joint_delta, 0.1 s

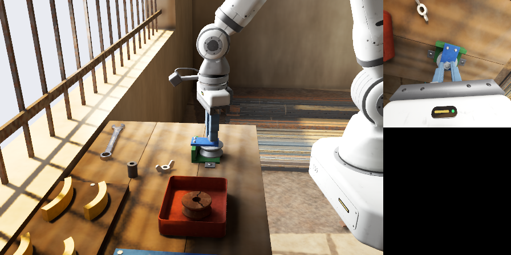R joints 11 12 131 0 37 -20, 429 -75 60, 1 -1 -100, 16 -99 1, 16. Torso joints 341. Camera 551 766 456, -8 -91 -41, -100 9 -1

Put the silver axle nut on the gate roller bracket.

R502502501504496780494
